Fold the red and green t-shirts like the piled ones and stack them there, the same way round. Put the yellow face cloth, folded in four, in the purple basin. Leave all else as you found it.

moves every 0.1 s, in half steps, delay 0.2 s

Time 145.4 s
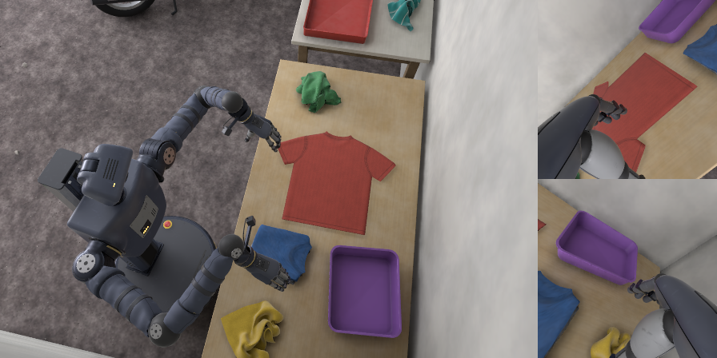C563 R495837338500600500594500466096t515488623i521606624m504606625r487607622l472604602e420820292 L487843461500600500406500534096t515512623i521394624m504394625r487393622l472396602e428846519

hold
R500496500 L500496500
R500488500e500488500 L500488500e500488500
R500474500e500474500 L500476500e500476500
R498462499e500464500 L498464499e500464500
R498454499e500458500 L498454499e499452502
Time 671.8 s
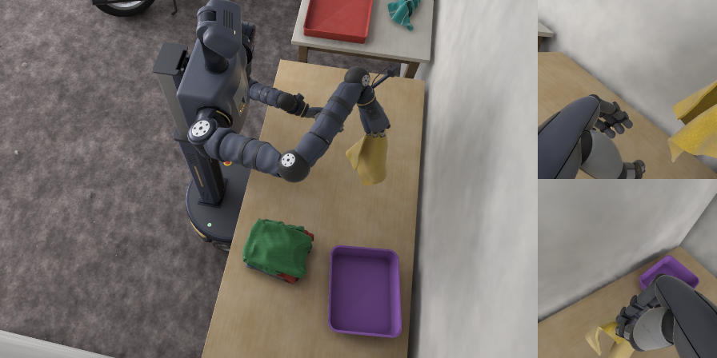C563 R586789444528591529536517409000t515537625i521550625m503552626r487547622l473549610e513765395 L558853481549538421415500448046t515484624i521422626m504423625r487422622l473420609e463871558

hold
hold
hold
hold
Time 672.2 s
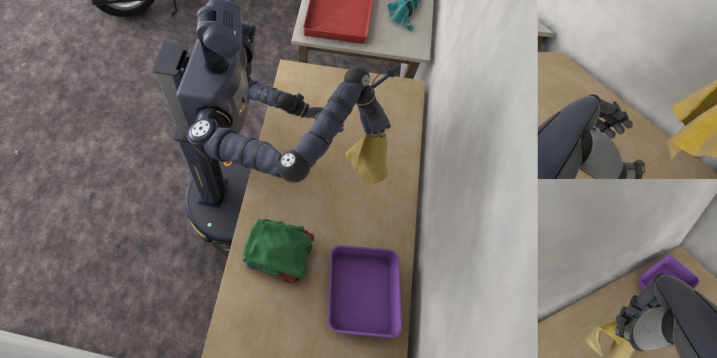C563 R586789444529591529536517409000t515537625i521550625m503552626r487547622l473549610e513765395 L558853481549538421415500448046t515484624i521422626m504423625r487422622l473420609e463871558

hold
hold
hold
hold
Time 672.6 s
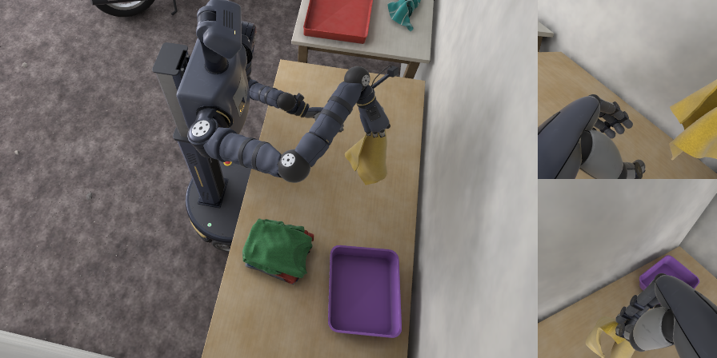C563 R586789444529591529536517409000t515537625i521550625m503552626r487547622l473549610e513765395 L558853481549538421415500448046t515484624i521422626m504423625r487422622l473420609e463871558

hold
hold
hold
hold
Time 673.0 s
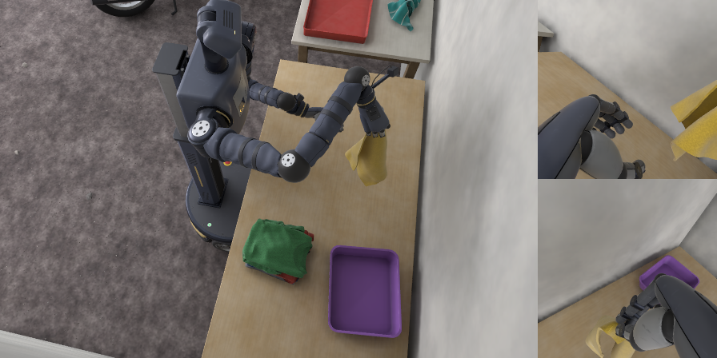C563 R586789444528591529536517409000t515537625i521550625m503552626r487547622l473549610e513765395 L558853481549538421415500448046t515484624i521422626m504423625r487422622l473420609e463871558

hold
hold
hold
hold
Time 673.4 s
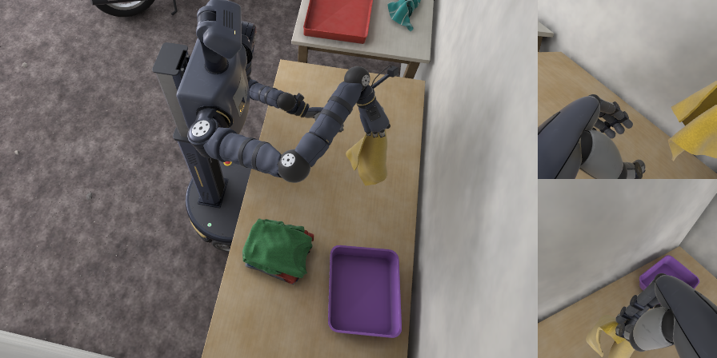C563 R586789444529591529536517409000t515537625i521550625m503552626r487547622l473549610e513765395 L558853481549538421415500448046t515484624i521422626m504423625r487422622l473420609e463871558

hold
hold
hold
hold
hold
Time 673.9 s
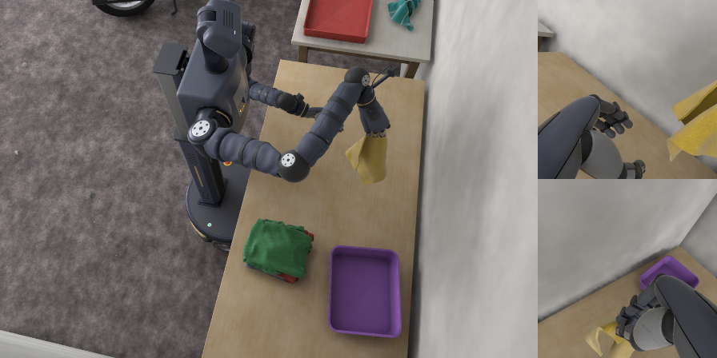C563 R586789444529591529536517409000t515537625i521550625m503552626r487547622l473549610e513765395 L558853481549538421415500448046t515484624i521422626m504423625r487422622l473420609e463871558

hold
hold
hold
hold
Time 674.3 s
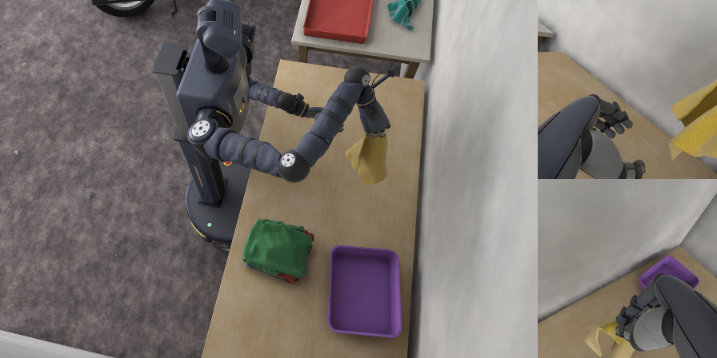C563 R586789444529591529536517409000t515537625i521550625m503552626r487547622l473549610e513765395 L558853481549538421415500448046t515484624i521422626m504423625r487422622l473420609e463871558

hold
hold
hold
hold
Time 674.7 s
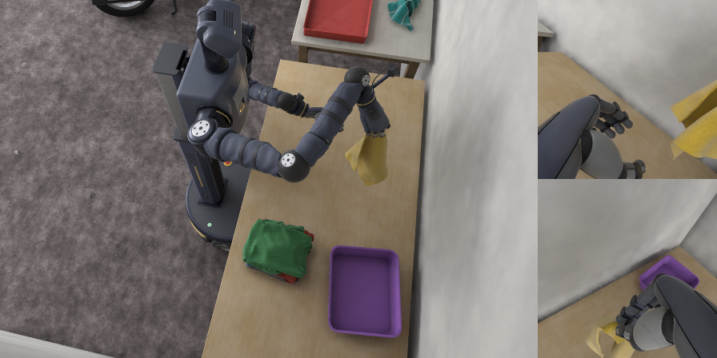C563 R586789444529591529536517409000t515537625i521550625m503552626r487547622l473549610e513765395 L558853481549538421415500448046t515484624i521422626m504423625r487422622l473420609e463871558

hold
hold
hold
hold
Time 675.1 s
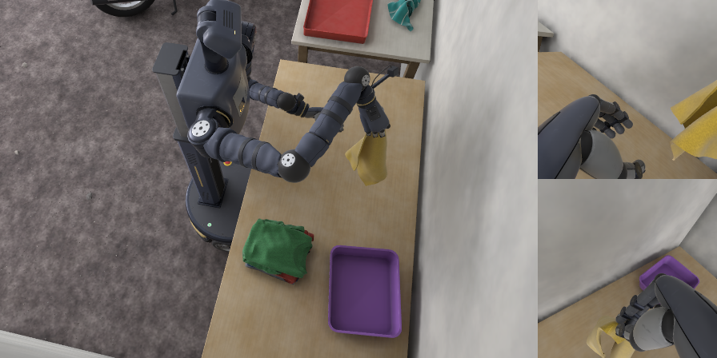C563 R586789444529591529536517409000t515537625i521550625m503552626r487547622l473549610e513765395 L558853481549538421415500448046t515484624i521422626m504423625r487422622l473420609e463871558

hold
hold
hold
hold
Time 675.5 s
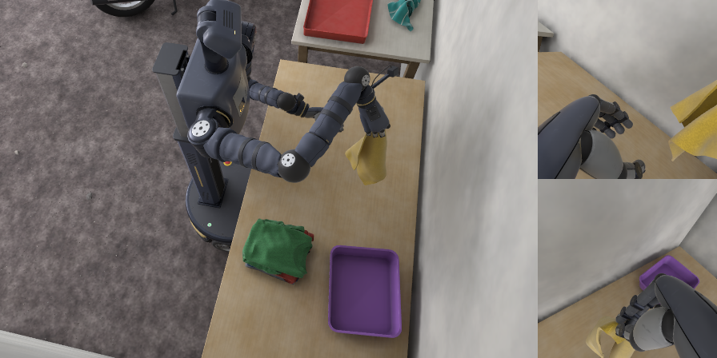C563 R586789444529591529536517409000t515537625i521550625m503552626r487547622l473549610e513765395 L558853481549538421415500448046t515484624i521422626m504423625r487422622l473420609e463871558

hold
hold
hold
hold
